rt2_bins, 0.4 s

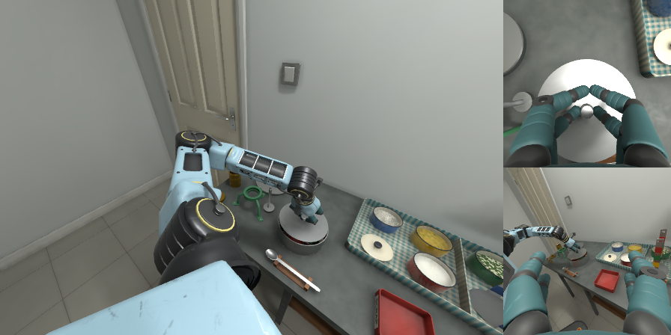R 360 -198 1148, 34 93 -15, 89 -37 -26, 112, tips 19 -66 131, 19 66 131, -19 66 131, -19 -66 131. L 426 359 908, 39 14 -91, 34 -94 0, 0, tips 19 11 128, 19 -5 125, -19 -17 130, -19 16 130. Base. Head 66 36. Camera 87 80 1399, 32 74 -59, 92 -40 0

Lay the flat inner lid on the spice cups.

0 128 128 128 128 128 128 0 128 128 128 128 128 128 128 128 128 128 128 128 128 128 120 128 124 128 255 128 113 121 128 148 116 128 147 116 128 108 116 128 128 128 128 128
